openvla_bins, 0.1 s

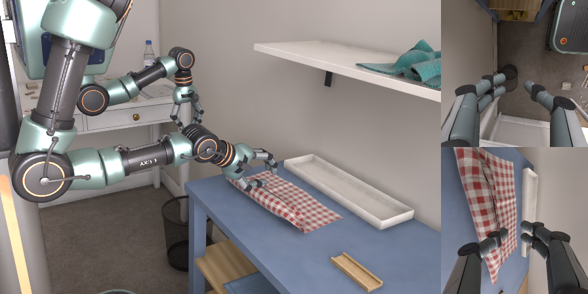R 116 72 985, 69 34 64, 49 -87 -6, 20, tips 0 -19 146, 12 18 146, -12 18 146. L -115 -79 1364, 5 89 44, -86 27 -44, 30, tips 0 24 145, 12 -23 147, -12 -23 146. Base. Camera 529, 3 -92 -39

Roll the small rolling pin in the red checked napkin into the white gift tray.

128 128 129 128 128 128 41 128 128 128 128 128 128 128 128 128 128 128 129 128 128 128 62 128 128 128 128 128 128 128 128 128 128 128 128
